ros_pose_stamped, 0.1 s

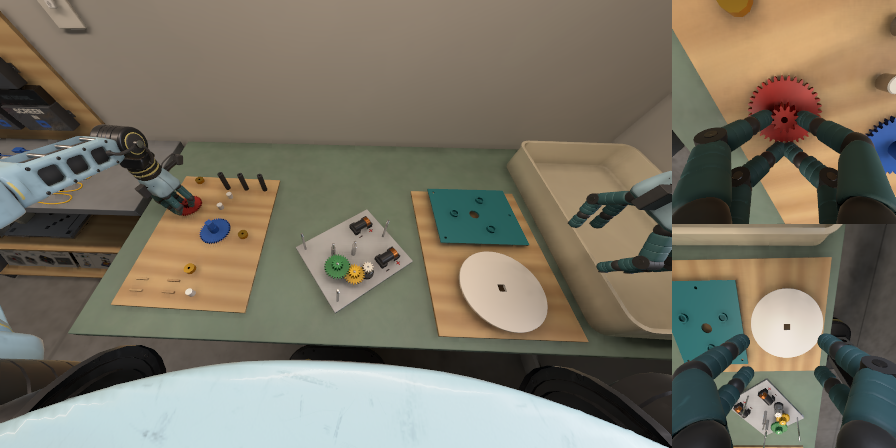R 311 -413 1039, 0 0 -100, -100 0 0, 64, tips 19 -40 131, 19 40 131, -19 40 131, -19 -40 131. L 507 475 830, 0 0 -100, -34 -94 0, 20, tips 18 18 130, 19 -18 131, -19 -5 131, -19 6 131. Base. Camera 123 3 1351, 55 2 -84, 4 -100 0
right_pose: {position: {x: 0.3111, y: -0.4134, z: 1.0389}, orientation: {x: 0.707, y: -0.707, z: -0.001, w: 0.002}}
right_gripper: {position: 0.0638}
right_thumb: {thumb_x: 0.0186, thumb_y: -0.0402, thumb_z: 0.1314}
right_index: {index_x: 0.0186, index_y: 0.0397, index_z: 0.1309}
right_middle: {middle_x: -0.0186, middle_y: 0.0397, middle_z: 0.1309}
right_ring: {ring_x: -0.0186, ring_y: -0.0398, ring_z: 0.1310}
left_pose: {position: {x: 0.5073, y: 0.4749, z: 0.8302}, orientation: {x: -0.985, y: 0.173, z: -0.001, w: 0.001}}
left_gripper: {position: 0.0197}
left_thumb: {thumb_x: 0.0183, thumb_y: 0.0183, thumb_z: 0.1301}
left_index: {index_x: 0.0186, index_y: -0.0176, index_z: 0.1305}
left_middle: {middle_x: -0.0186, middle_y: -0.0046, middle_z: 0.1313}
left_ring: {ring_x: -0.0186, ring_y: 0.0056, ring_z: 0.1309}
base: {forward: 0.0000, left: 0.0000, turn_left: 0.000}

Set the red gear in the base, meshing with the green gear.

right_gripper: {position: 0.0643}
right_thumb: {thumb_x: 0.0186, thumb_y: -0.0400, thumb_z: 0.1305}
right_index: {index_x: 0.0186, index_y: 0.0401, index_z: 0.1307}
right_middle: {middle_x: -0.0186, middle_y: 0.0401, middle_z: 0.1307}
right_ring: {ring_x: -0.0186, ring_y: -0.0402, ring_z: 0.1307}
left_pose: {position: {x: 0.5034, y: 0.4627, z: 0.8541}, orientation: {x: -0.981, y: 0.193, z: -0.001, w: 0.001}}
left_gripper: {position: 0.0048}
left_thumb: {thumb_x: 0.0183, thumb_y: 0.0045, thumb_z: 0.1249}
left_index: {index_x: 0.0186, index_y: 0.0049, index_z: 0.1209}
left_middle: {middle_x: -0.0186, middle_y: 0.0193, middle_z: 0.1164}
left_ring: {ring_x: -0.0186, ring_y: -0.0180, ring_z: 0.1172}
base: {forward: 0.0000, left: 0.0002, turn_left: 0.000}
